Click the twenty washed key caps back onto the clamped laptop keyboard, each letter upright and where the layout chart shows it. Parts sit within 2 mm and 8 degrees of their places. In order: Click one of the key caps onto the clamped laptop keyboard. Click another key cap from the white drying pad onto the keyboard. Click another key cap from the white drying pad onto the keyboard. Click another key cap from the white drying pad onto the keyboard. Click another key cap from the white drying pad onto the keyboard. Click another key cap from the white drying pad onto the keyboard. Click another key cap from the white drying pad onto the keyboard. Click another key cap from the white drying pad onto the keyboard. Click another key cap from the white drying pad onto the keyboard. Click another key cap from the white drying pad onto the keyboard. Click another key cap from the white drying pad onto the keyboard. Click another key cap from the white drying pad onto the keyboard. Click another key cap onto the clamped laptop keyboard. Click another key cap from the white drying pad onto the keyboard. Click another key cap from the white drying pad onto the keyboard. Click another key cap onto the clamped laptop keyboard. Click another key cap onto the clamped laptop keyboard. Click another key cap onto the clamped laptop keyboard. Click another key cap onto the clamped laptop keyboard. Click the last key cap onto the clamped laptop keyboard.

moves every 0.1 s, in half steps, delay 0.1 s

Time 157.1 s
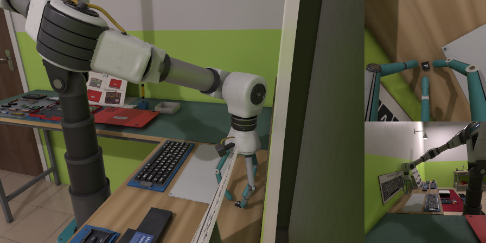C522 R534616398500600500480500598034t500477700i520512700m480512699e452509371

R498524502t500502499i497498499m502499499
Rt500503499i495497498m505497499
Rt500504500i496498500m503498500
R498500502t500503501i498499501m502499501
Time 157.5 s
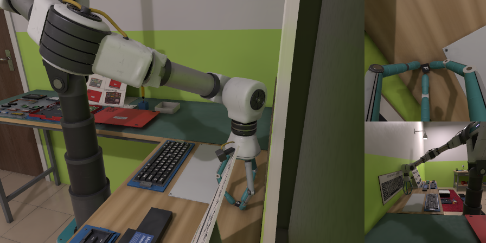C522 R534619398500600500480500598023t500482699i515509699m484509699e452511372

Rt500503501i498499501m502499501
Rt500502499i498498499m502499499
Ri497498499m503498499
Rt500504499i496497499m503498499
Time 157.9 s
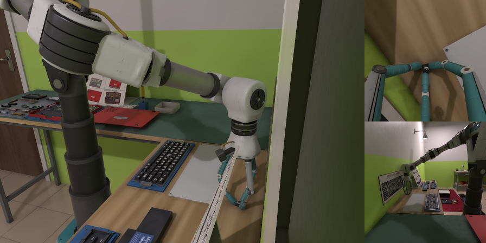C522 R534619398500600500480500598016t500485700i512507699m488507699e452511373

R496492504500502500500
R495478507500506500500
R486464520500524500500
R471456542500550500500e484486480
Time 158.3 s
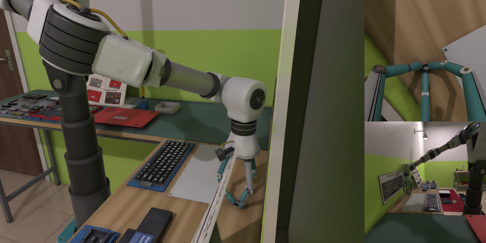C522 R534618398500600500481500598014t500486699i511507699m489507699e452511372

R450458568500582500500e479492478
R434462592500608500500
R422466606500626500500
R419472612500636500500
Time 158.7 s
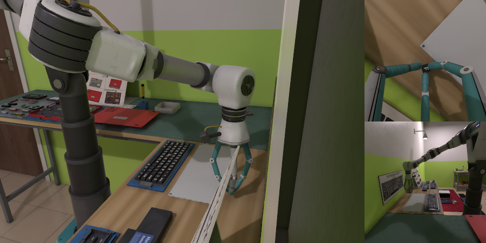C522 R528612406500600500517500599014t500486699i511507699m488507699e449509369

R417478615500640500500
R417486615502640500500e483542508
R417492617502640500500
R417496615502640500500
